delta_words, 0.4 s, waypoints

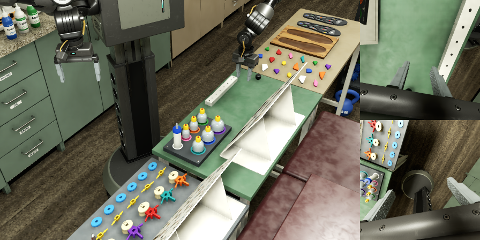R -355 743 1130, 0 100 0, -100 0 -3, 110. L 270 1031 1549, 0 100 0, -82 0 57, 44. Base. Camera 1125, -2 64 77, 100 2 0

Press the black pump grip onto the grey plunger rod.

R right 0 tipaway 0 L right 88 down 27 away 111 tipaway 0 close 1 B500500500
